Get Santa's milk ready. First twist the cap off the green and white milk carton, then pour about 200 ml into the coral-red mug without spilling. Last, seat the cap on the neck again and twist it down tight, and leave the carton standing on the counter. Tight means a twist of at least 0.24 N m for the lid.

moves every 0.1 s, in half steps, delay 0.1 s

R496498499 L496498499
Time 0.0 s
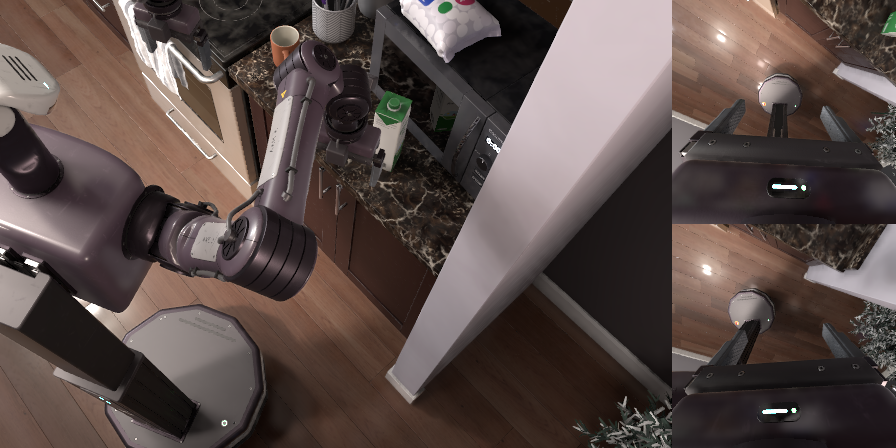C564 R506732389500600500594500465110e481661316 L425733454500600500594500465110e351662435

R496502499 L496502499
R497514497e503514505 L497514497e504516501
R497528497e501530504 L497528497e504532499
R496540499e503540505 L496540499e504542501
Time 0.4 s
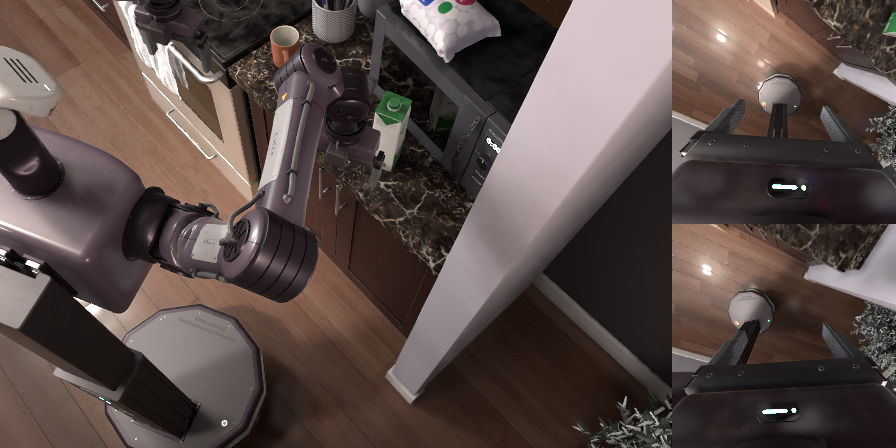C564 R506735388500600500594500465110e481662316 L425735454500600500594500465110e351663435

R496548499e507544504 L496550499e503546505
R497548497e507544504 L496550499e503546505
R497540497e503540503 L496542499e504542501
R496536499e501538504 L497536497e504540499
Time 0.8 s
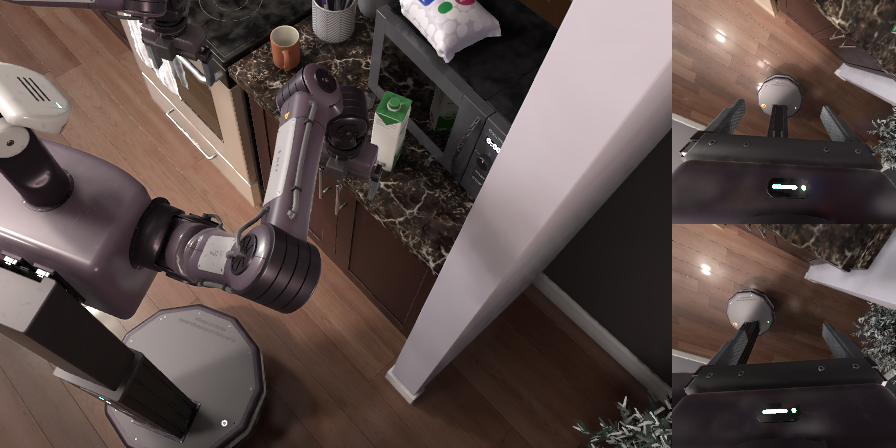C564 R506745389500600500594500465110e482672316 L425746454500600500594500465110e351673436

R496536499e500538506 L497536497e504540499
R497538497e503540505 L497540497e504542501
R499536498e501538504 L496538499e504540499
R498538499e501538504 L496538499e504540499
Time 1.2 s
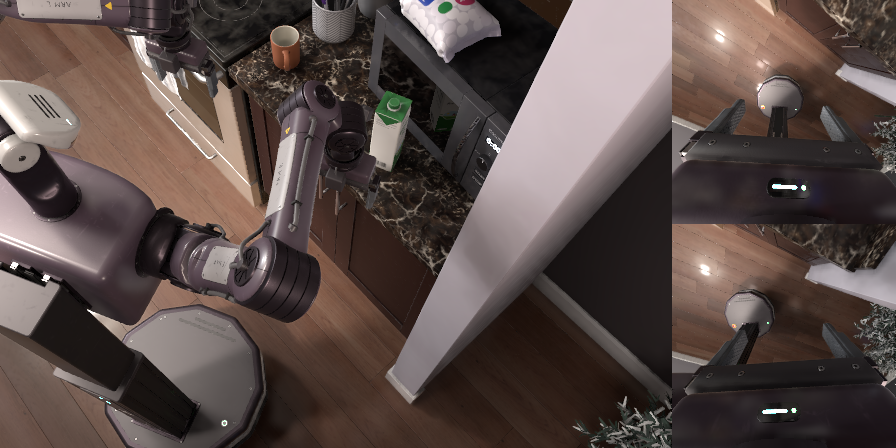C564 R506754388500600500594500465110e482681316 L425755454500600500594500465110e351682436

R496538499e503538505 L496538499e504542501
R496536499e501538504 L497536497e504540499
R496526499e494534507 L497528497e506536493
R497512497e494520507 Le506522493
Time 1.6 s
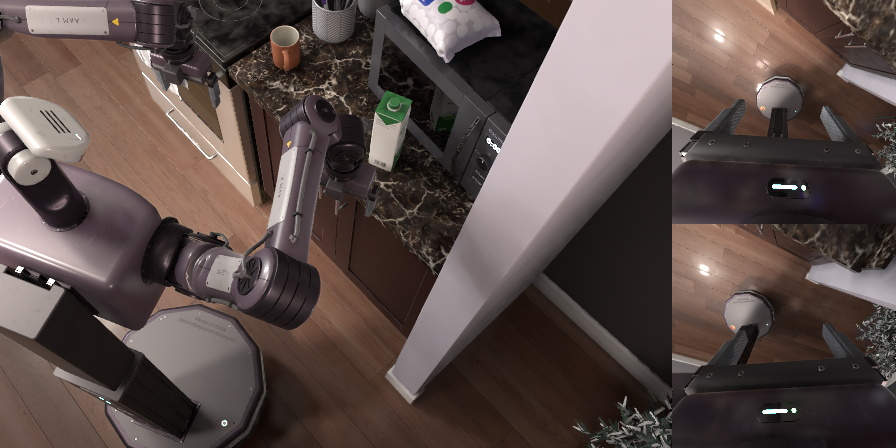C564 R506762389500600500593500465110e482689316 L425763454500600500594500465110e351690436

L496502499
hold
hold
hold
R503510511507500496480 L499498502500508500460
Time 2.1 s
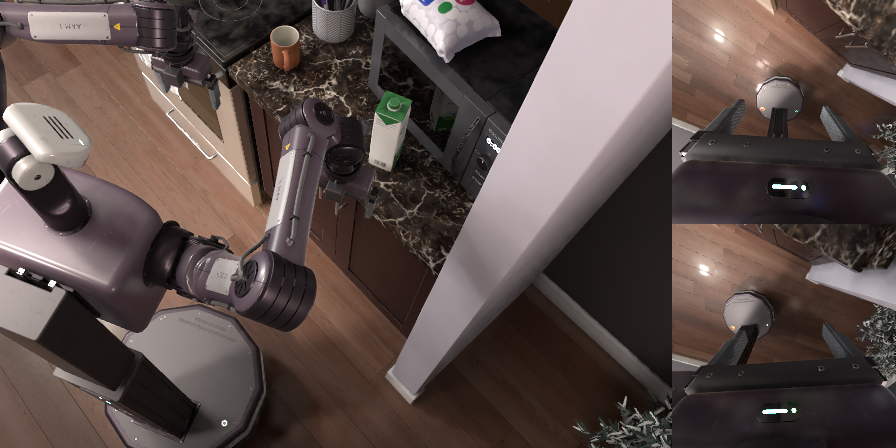C564 R506763388500600500594500465110e481692316 L425764454500600500594500465110e352693435

R508520525517502492500 L502496507500516500460e510492486
R514532539524502490500 L506496510500526500460
R521538551530502488500 L505494512500534500500
R523542558535502485500 L506494514501536498460
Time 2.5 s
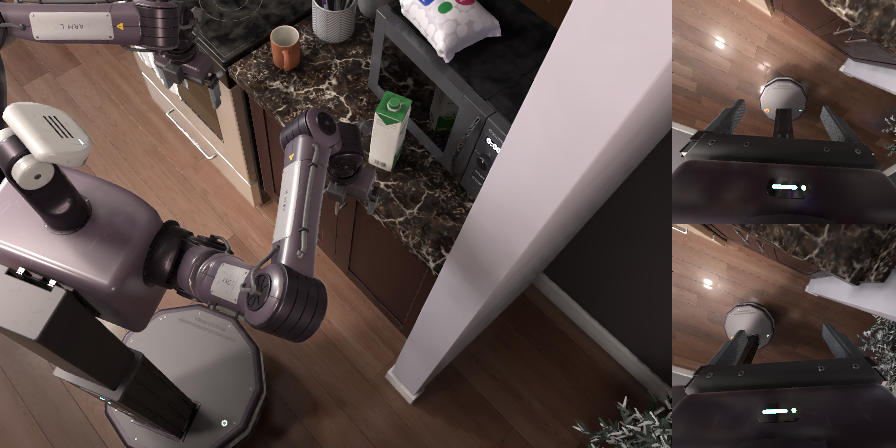C564 R508768394505599510593499464107e486698313 L426764455500600500589500454104e353692433

R522542558535502485500 L506494516501536498460
R520540557535502485500 L504496516500536500466
R520538557535502485500e527548487 L504496516500536500500
R522538556535502485500e521540491 L506494516500536500500
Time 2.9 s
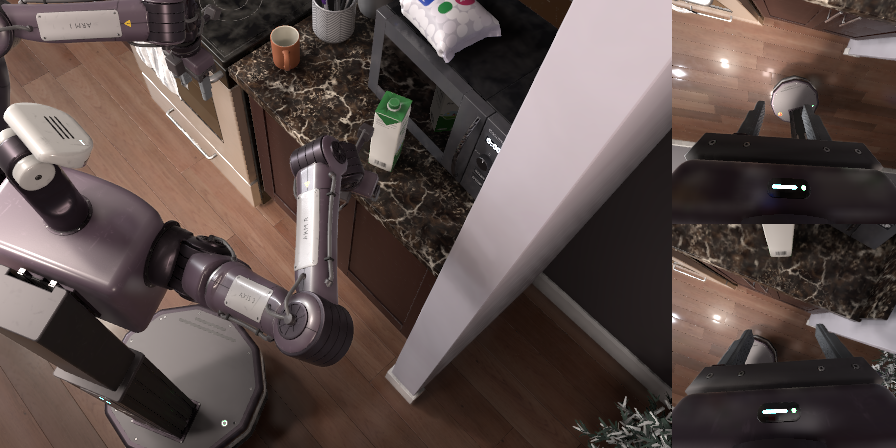C564 R514777407515592535592499462090e494711307 L428763459500600500572500431047e356691430

R522538556535502485500 L506494514502536501500
R520538555535502485500 L505494514500536500500e520494481
R521538553535502485500 L506494514501536498500
R521536553535502485500 L506494516501536498500
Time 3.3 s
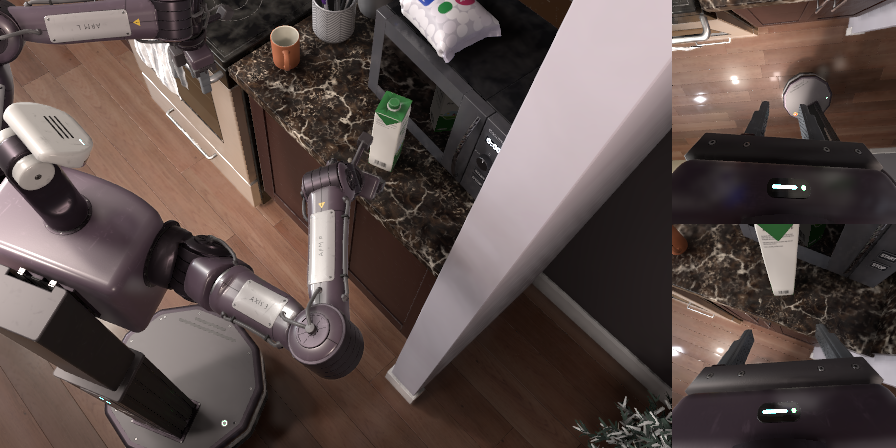C564 R519786420525578558592499460090e499719306 L430761463500600500550500414042e360690427

R523536554535504485500 L504494516500536500500
R523536554534504482500 L505494514500534500500
R522536549533502484500 L506496514500534500500
R519528538527502487500 L505496512500528500500
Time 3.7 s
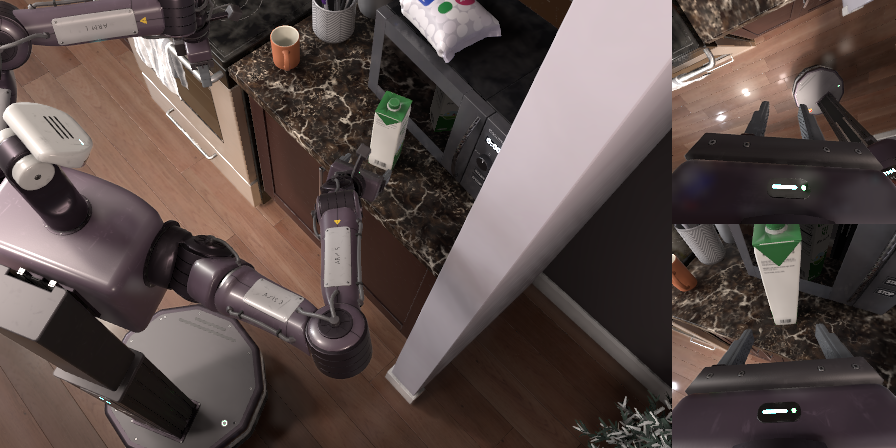C564 R524795432535557575591500458090e504727309 L432760466500600500525500403042e363689424

R514520525519502491500 L502496507500520500500
R505510512512502495500 L498496501502510499500
R499500502 L494498498
R497496497501500498500 L494498498500500500500
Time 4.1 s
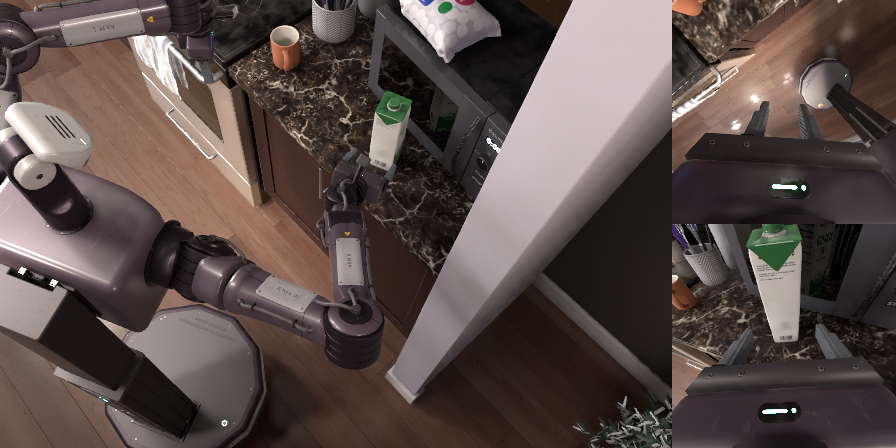C564 R528800439539543582590501457090e509734314 L434760468500600500509500400042e365689423

hold
hold
hold
hold
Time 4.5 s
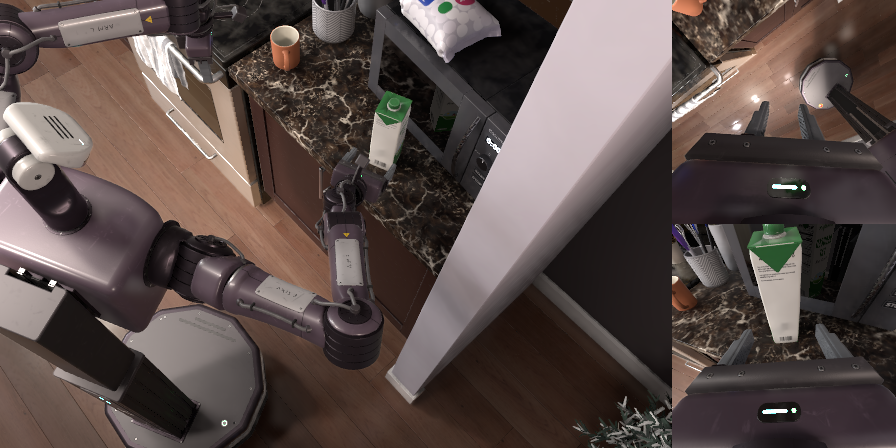C564 R527800439539542582590500457090e509734314 L433760468500600500509500400042e366689423

L493500496
R495496496
hold
hold
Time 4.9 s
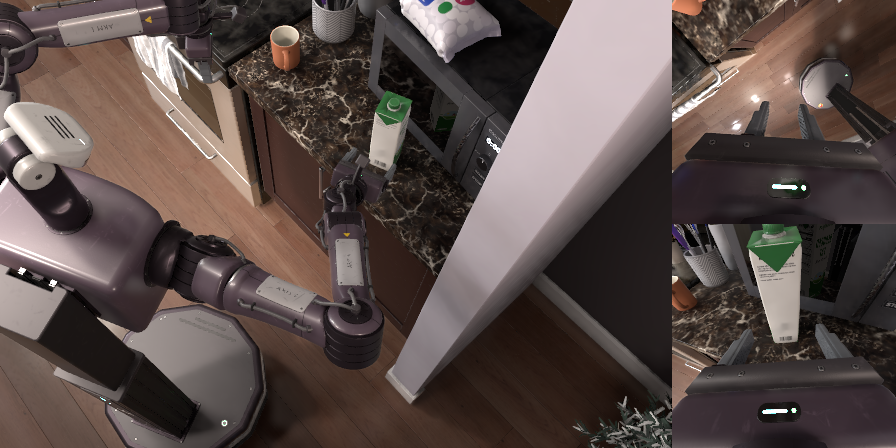C564 R527800439539542582590500457090e509733314 L433760468500600500509500400042e365689423

R498498499 L496498499
hold
R499500504501500498497
R503504511502500499496
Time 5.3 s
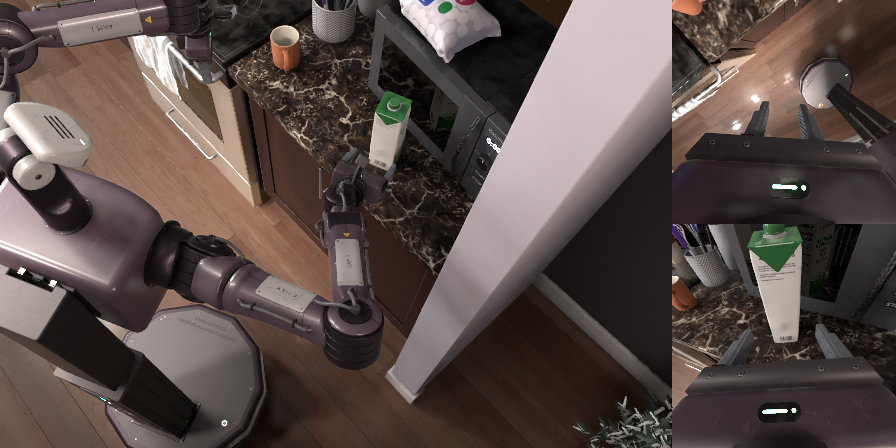C564 R527800439539542582590500457090e509733314 L433760468500600500509500400042e365689423

R509510527507500498500
R516518548509500496500
R521522560512500495500
R524522565512500495500
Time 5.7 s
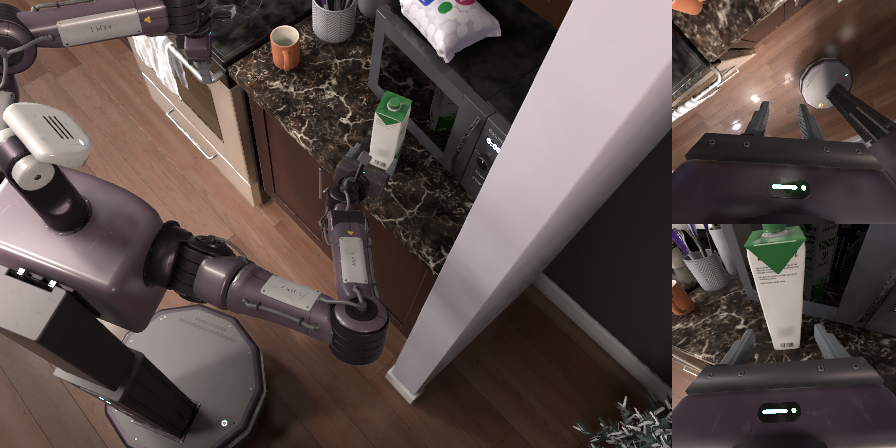C564 R530802445540538583590500457086e512741318 L433759468500600500509500400042e365689423

R525522561508500494500
R522518556505500497500
R518514548
R516512542
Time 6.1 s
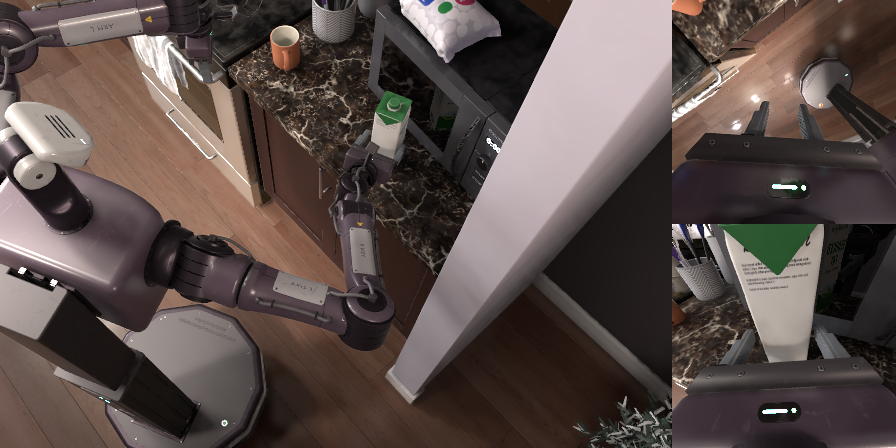C564 R536808459541532586590500457086e516757328 L433760468500600500509500400042e365689423

R514510533501500498497
R509506521
R504502509
R499498502
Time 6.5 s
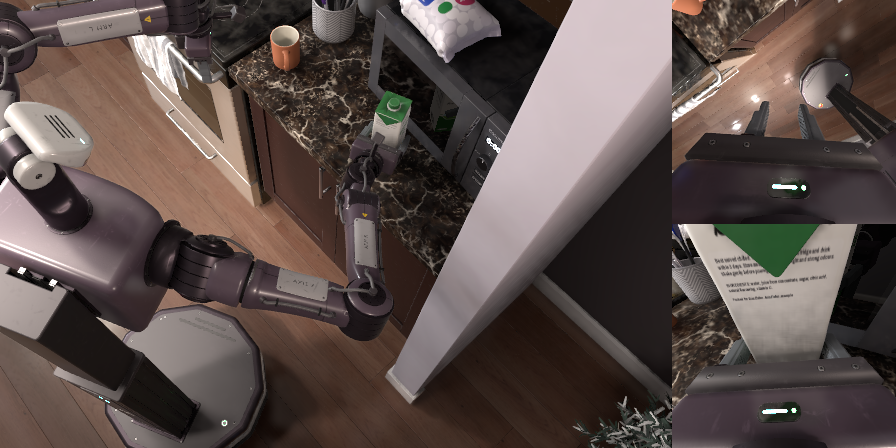C564 R539810467541531586590500457086e516764334 L433760468500600500509500400042e365689423

R496498499500500500497
hold
R496498499500500500497
hold
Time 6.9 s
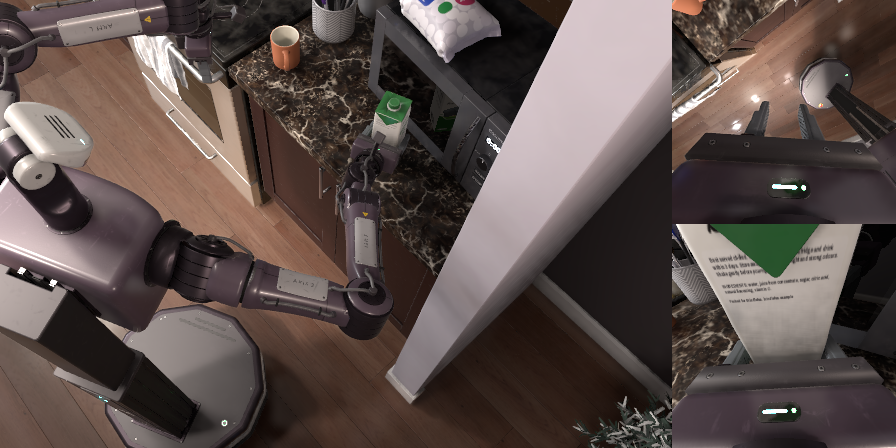C564 R540811467541531586590500457080e516764334 L433760468500600500509500400042e365689423

R499496498500500500497
hold
R496498499500500500497
R496498499
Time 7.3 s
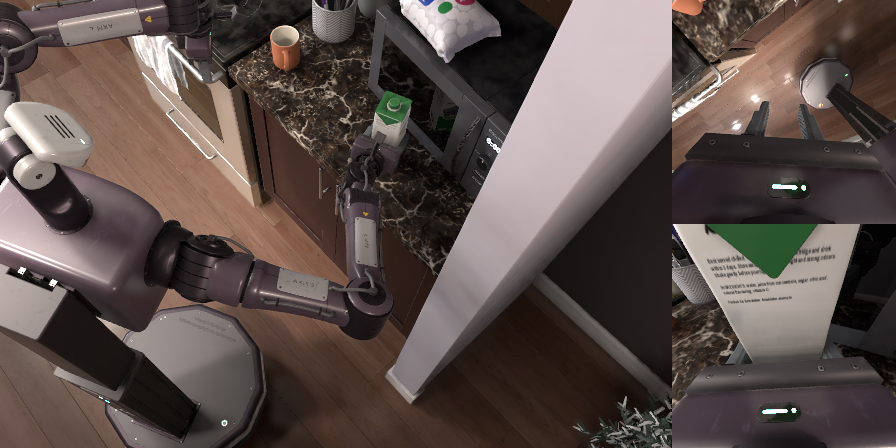C564 R540810467541531586590500457074e516764334 L433760468500600500509500400042e365689423

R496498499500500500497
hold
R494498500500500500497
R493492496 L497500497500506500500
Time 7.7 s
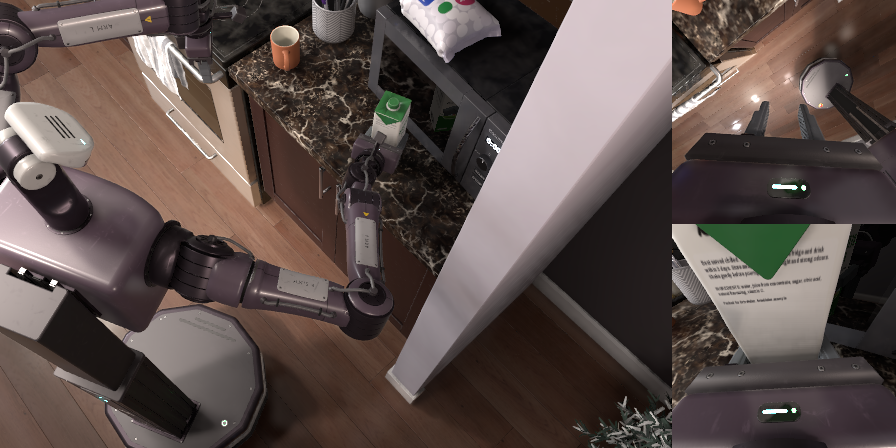C564 R540810467541531586590500457068e516764334 L433760468500600500509500400042e365689423

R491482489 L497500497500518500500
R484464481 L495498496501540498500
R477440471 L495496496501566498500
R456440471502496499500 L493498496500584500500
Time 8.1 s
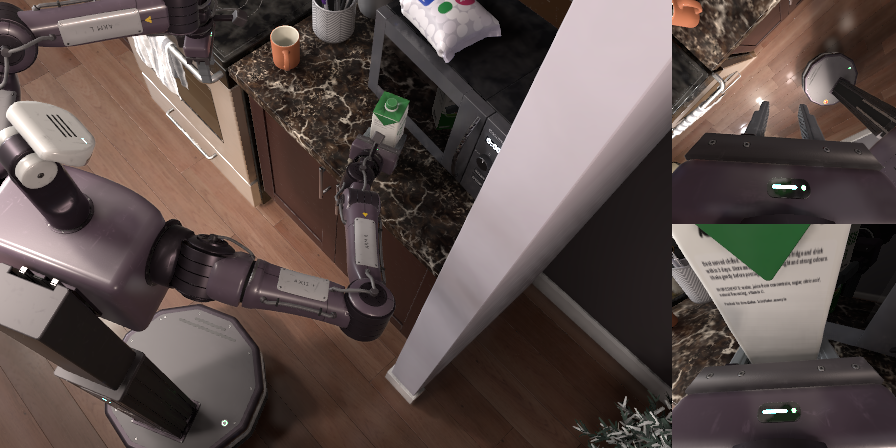C564 R539808466541532586590500457067e516761332 L433760469500600500493500400042e364688422

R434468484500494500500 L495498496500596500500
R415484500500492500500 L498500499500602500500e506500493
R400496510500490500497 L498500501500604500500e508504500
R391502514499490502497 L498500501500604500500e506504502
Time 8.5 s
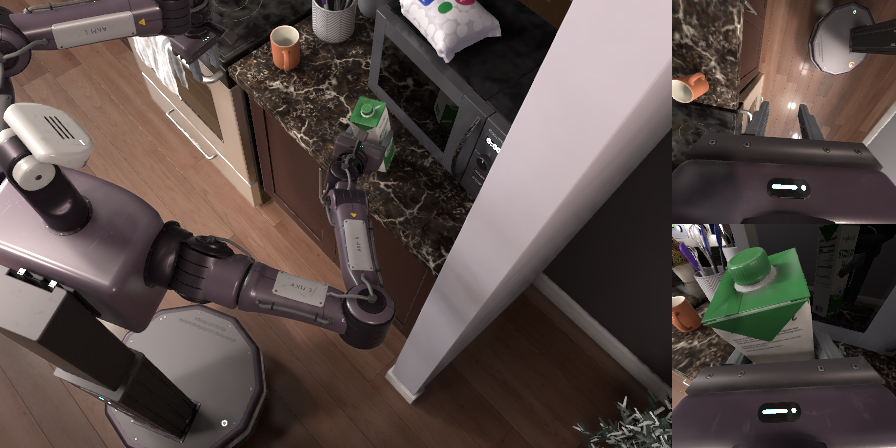C564 R526799462538531587592499460076e516756328 L433759468500600500430500429042e364686419

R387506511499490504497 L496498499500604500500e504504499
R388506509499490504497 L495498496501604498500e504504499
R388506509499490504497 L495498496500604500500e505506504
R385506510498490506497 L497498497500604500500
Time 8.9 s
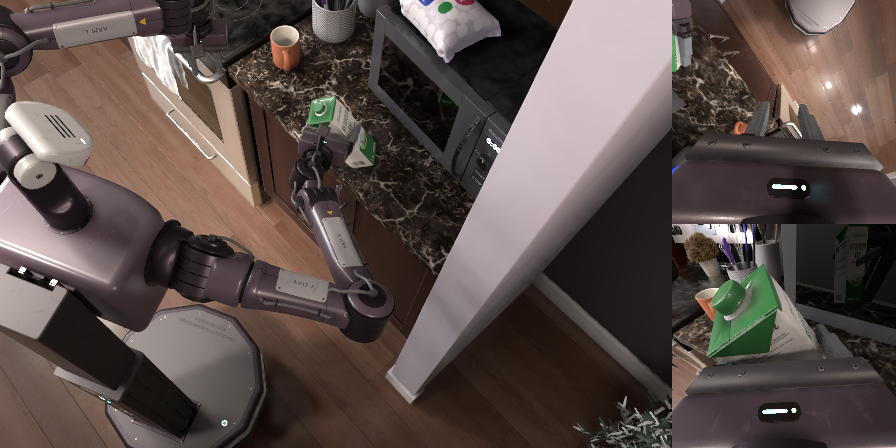C564 R504799465533530590594497466092e516763333 L433760468500600500400500501042e364686418

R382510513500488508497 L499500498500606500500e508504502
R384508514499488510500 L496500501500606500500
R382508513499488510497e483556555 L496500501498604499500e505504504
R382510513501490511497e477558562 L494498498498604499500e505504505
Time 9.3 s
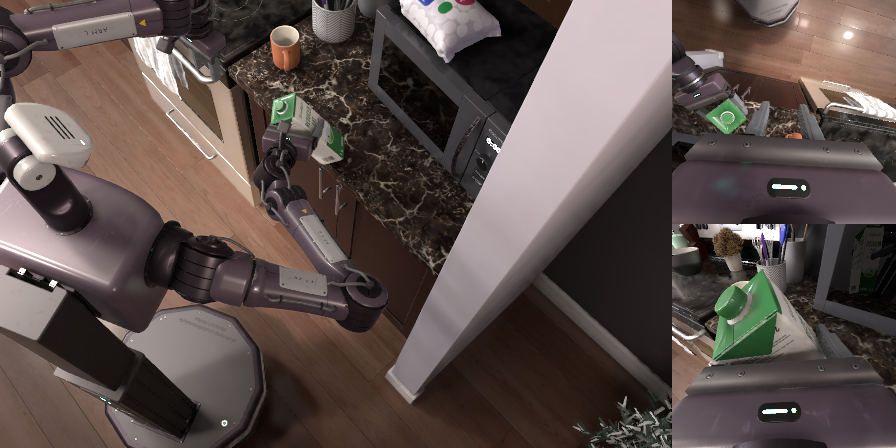C564 R481799468527530592596495473089e514775342 L433760468500600500431500573042e364686418

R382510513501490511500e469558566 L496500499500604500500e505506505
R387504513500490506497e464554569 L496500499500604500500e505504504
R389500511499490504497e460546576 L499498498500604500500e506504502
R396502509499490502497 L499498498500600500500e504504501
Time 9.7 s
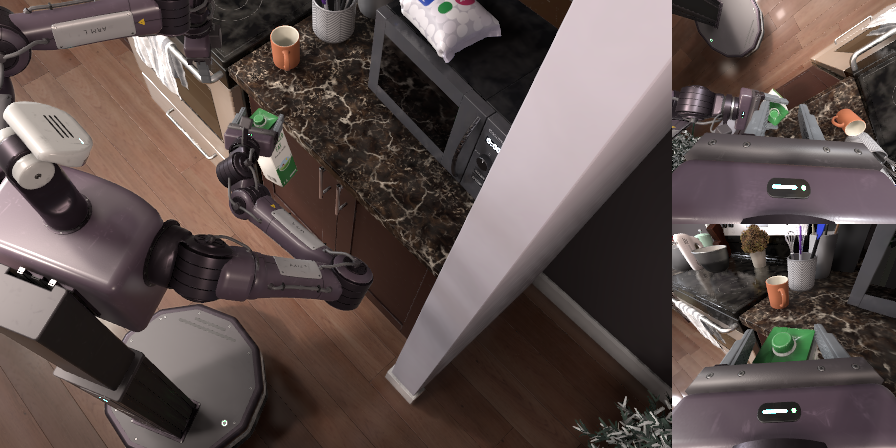C564 R457800471519531593598499481082e507787357 L433760468500600500504500600042e364686418

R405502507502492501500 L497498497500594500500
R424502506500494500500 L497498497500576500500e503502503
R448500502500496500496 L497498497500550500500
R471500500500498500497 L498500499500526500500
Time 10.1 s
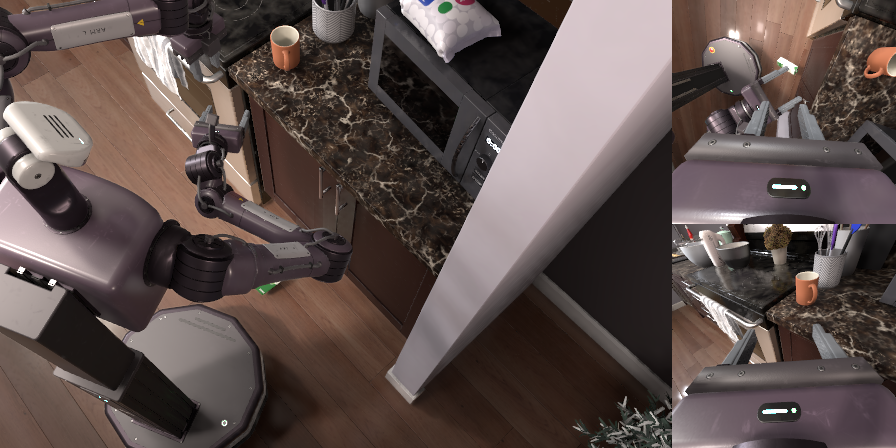C564 R437801474513531594599500487079e498793373 L433760468500600500567500575042e364686418

R488500499500498500500 L497500497500510500500
R497498497500498500497
hold
R497498497500500500497
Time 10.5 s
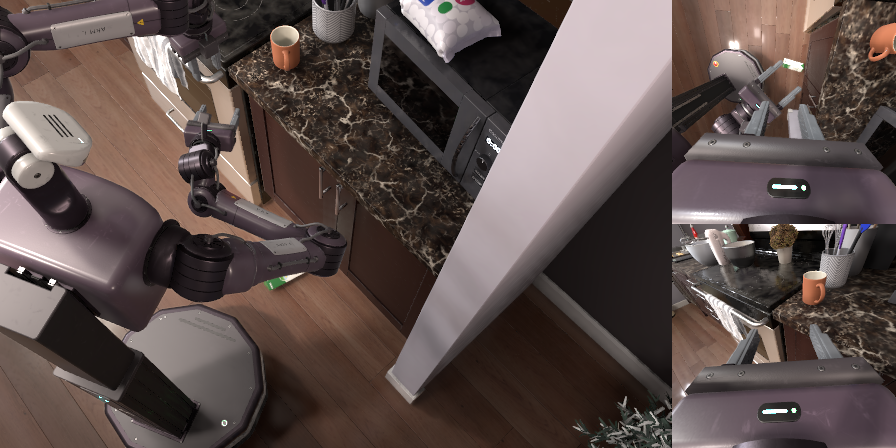C564 R434801474511531594599500488073e497794375 L433760468500600500575500566042e364686418

hold
R494500498500500500497
hold
R497498497500500500497
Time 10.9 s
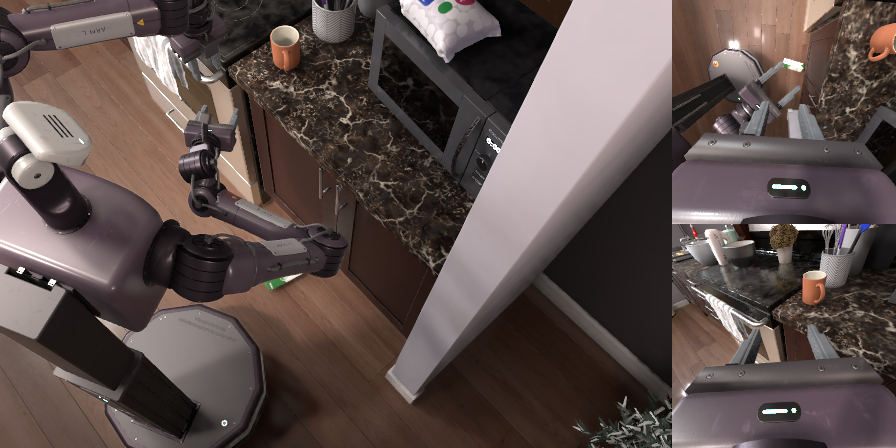C564 R434801474511531594599500488067e497794375 L433760468500600500575500566042e364686418

hold
R497498497500500500497
L498498499
R497500497501500498497
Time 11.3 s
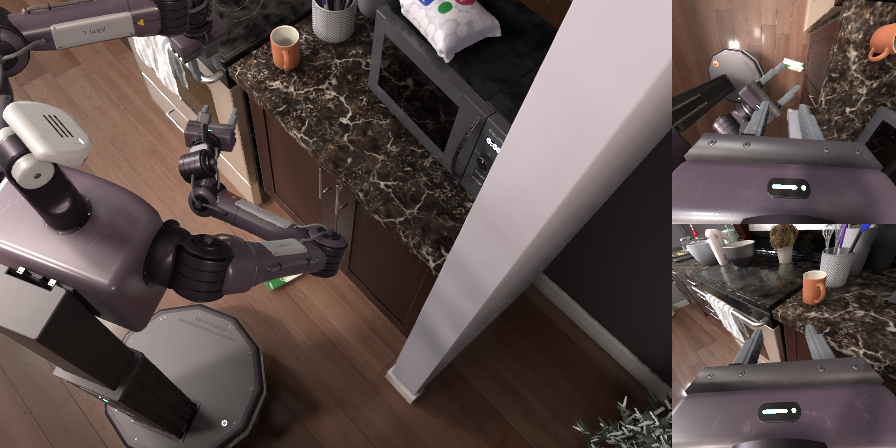C564 R434801474511531594599500488061e497794375 L433760468500600500575500566042e364686418

hold
R497498497500500500497
hold
R497498497500500500497
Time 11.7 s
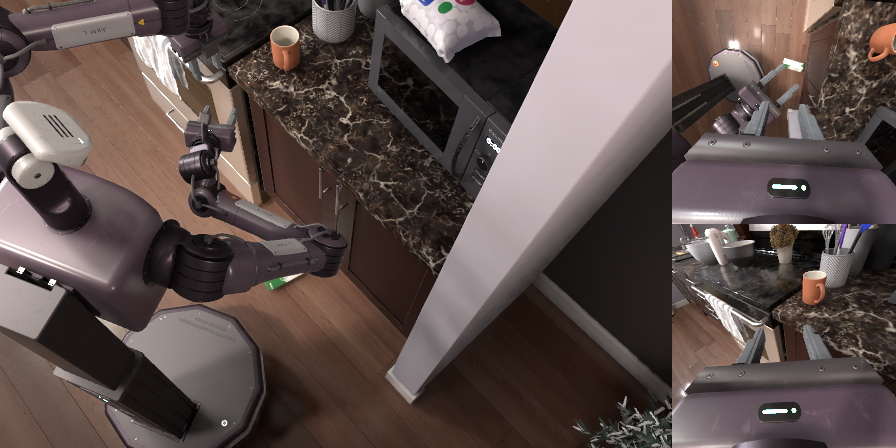C564 R434801474511531594599500488055e497794375 L433760468500600500575500566042e364686418

hold
R496498499502502501497
hold
R495498496500500500497
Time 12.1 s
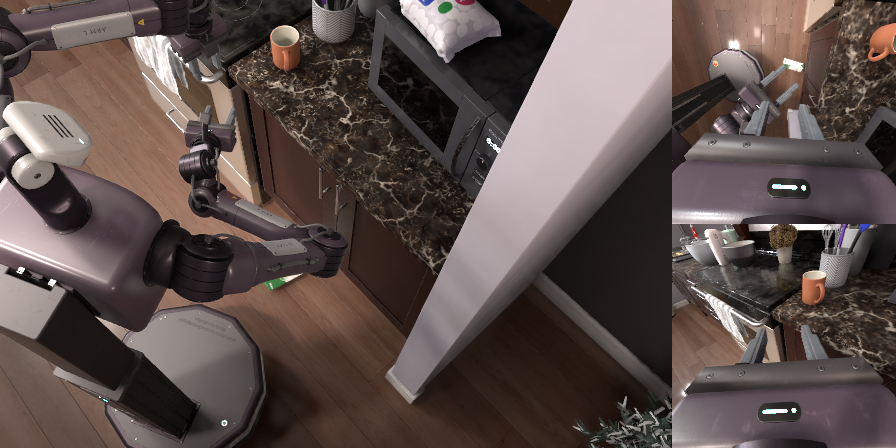C564 R434801474511531594599500488049e496794376 L433760468500600500575500566042e364686418

hold
R497500497501500498497
hold
R496498499500500500497
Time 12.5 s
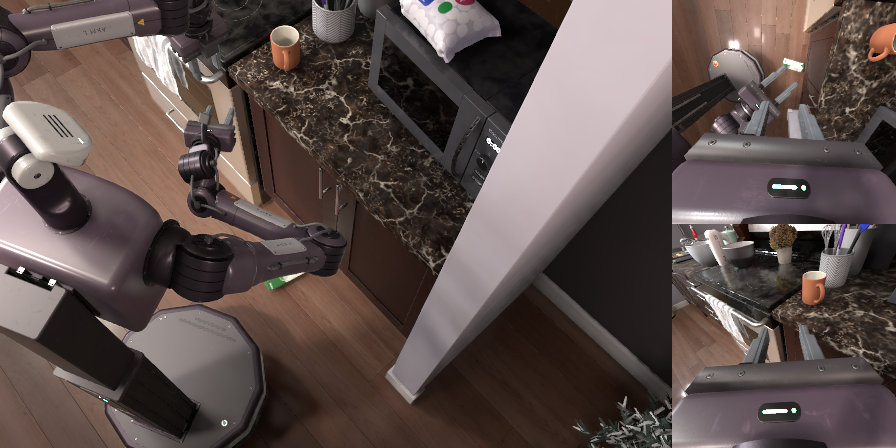C564 R434801474512531594599500488043e496794376 L433760468500600500575500566042e364686418

hold
R497498497500500500497 L497504497
L499512496
R497500497500500500497 L499520496
